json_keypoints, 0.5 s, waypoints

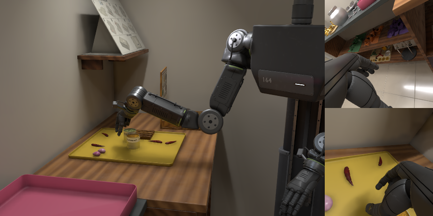R 389 -581 80, 23 -13 -97, -37 -93 4, 18, tips 13 18 105, 13 60 106, 6 37 62, -9 34 55, -18 33 50. L 268 150 3, 0 0 -100, -98 18 0, 81, tips 13 10 103, 18 -89 104, 3 -90 105, -11 -90 102, -24 -88 86. Base. Camera 1141 583 521, -63 -74 -24, -76 65 0
{"right": {"points": [361.6, -565.7, 196.1, 395.7, -563.6, 79.5, 381.8, -598.7, 80.9], "thumb": [12.8, 18.0, 104.7], "index": [13.1, 60.3, 105.5], "middle": [5.5, 36.5, 61.9], "ring": [-8.7, 33.8, 55.4], "little": [-18.3, 32.6, 50.1]}, "left": {"points": [268.0, 149.2, 123.2, 218.8, 158.5, 3.1, 317.8, 140.8, 3.3], "thumb": [12.6, 10.3, 103.3], "index": [17.7, -89.0, 104.3], "middle": [3.3, -89.5, 105.3], "ring": [-10.6, -90.1, 102.1], "little": [-23.7, -87.9, 85.7]}, "base": [0.0, 0.0, 0.000]}

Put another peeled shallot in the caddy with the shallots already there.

{"right": {"points": [430.0, -564.9, 195.0, 466.1, -560.5, 79.1, 451.0, -594.9, 79.2], "thumb": [12.9, 18.7, 104.7], "index": [13.1, 59.4, 105.5], "ring": [-8.9, 34.0, 54.9], "little": [-18.0, 32.6, 50.2]}, "left": {"points": [267.9, 149.1, 123.1, 218.7, 158.5, 3.0, 317.7, 140.8, 3.2]}, "base": [0.0, 0.1, 0.000]}
